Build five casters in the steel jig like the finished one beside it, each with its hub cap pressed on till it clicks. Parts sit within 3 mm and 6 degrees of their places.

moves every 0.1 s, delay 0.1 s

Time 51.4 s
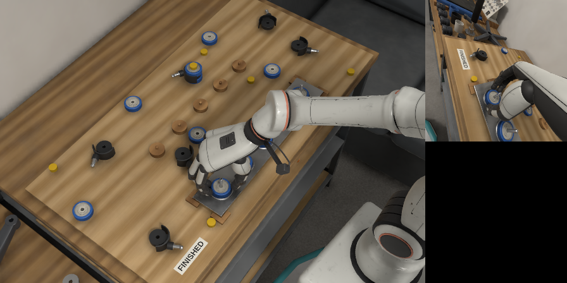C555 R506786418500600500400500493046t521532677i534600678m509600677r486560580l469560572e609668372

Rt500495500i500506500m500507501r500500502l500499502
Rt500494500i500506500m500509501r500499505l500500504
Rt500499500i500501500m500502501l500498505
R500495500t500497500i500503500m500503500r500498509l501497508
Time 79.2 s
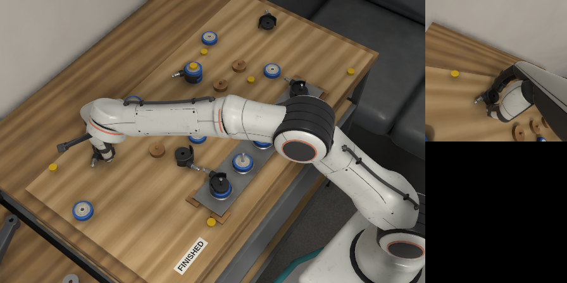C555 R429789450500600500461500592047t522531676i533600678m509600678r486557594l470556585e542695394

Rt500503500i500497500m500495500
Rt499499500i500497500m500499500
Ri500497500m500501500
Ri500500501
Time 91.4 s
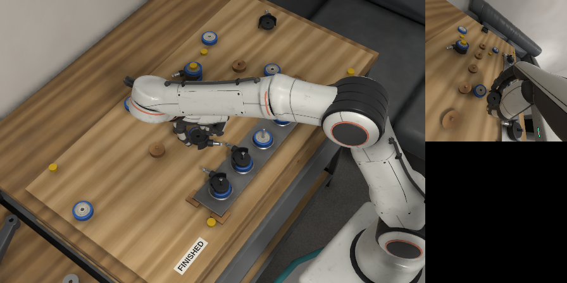C555 R494776452500600500569500572043t521534677i533598678m509599678r486559580l469559573e567677390

R522495510501472500500
R522496510501471500500r500502499
R522496510501471500500
R522495510501472500500
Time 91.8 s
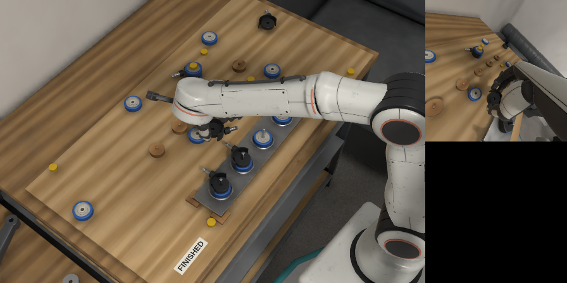C555 R504774457500600499526501597043t521534677i533598678m509599678r486561579l469559572e585671384

R522495511501472500500
R522496511501471500500
R522496510501471500500
R521495510500472501500
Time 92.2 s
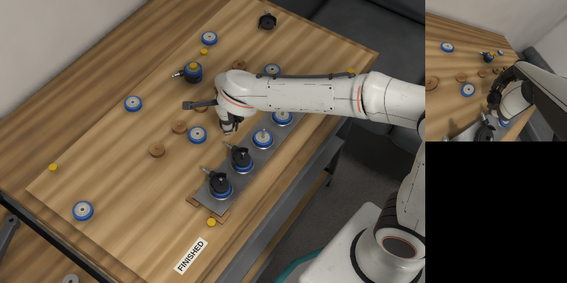C555 R513773462500600500481500598043t521534677i533598678m509599678r486561579l469559572e601668377

R519496509500475501500
R516497508501479500500
R514497507501482500500
R513497507500484501500
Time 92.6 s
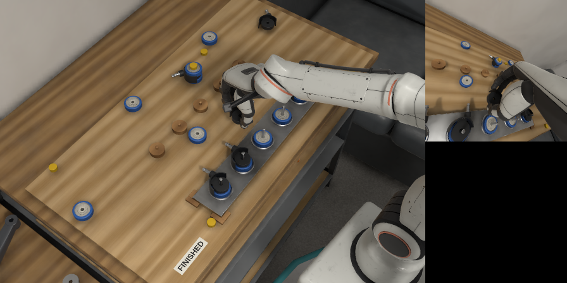C555 R520772465500600500451500587043t521534677i533598678m509599678r486561579l469559572e608668371

R512497506500485501500
R511498505500485500500
R511498505500486500500
R511498505500486500500
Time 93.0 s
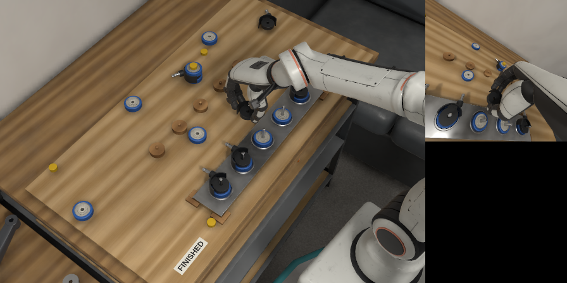C555 R524771467500600500433500574043t521534677i533598678m509599678r486561579l469559572e608669369

R511497505500485500500
R511498505500485500500
R511498506500485500500
R512497507500482500500
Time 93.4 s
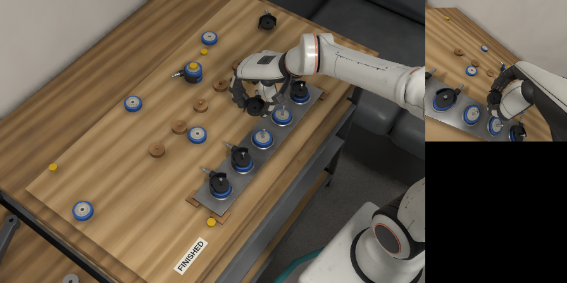C555 R529770470500600501417500556043t521534677i533598678m509599678r486561579l469559572e607668370

R514497507500480500500
R516498508499478500500t499514497
R518497509499475500500
R519497510500473500500
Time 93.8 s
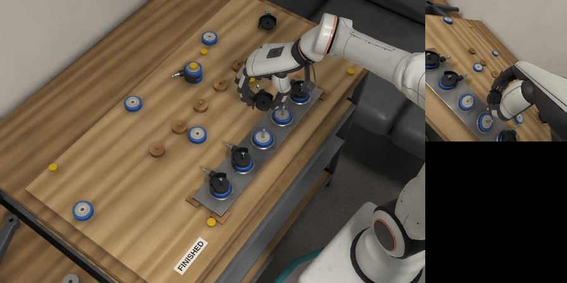C555 R535769473500600501404499529043t520534677i533597678m509599678r486561579l469559572e603668378

R519497509500474500500
R517498508499478499500
R514498506499482499500
R510499505499486499500
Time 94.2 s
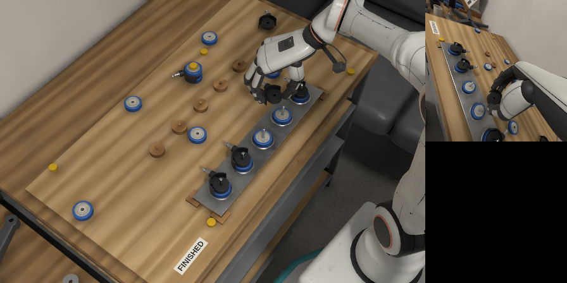C555 R543767477498600501400498492043t520534677i533597678m509599678r486561579l469559572e600669389

R507500503499491499500
R504500501499496498500
hold
hold
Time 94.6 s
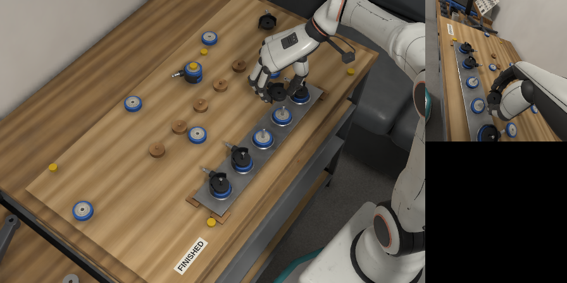C555 R544767477500600500401500486043t520534677i533597678m509599678r486561579l469559572e600670392

R501500499500500500500t502514497
hold
hold
R500499500
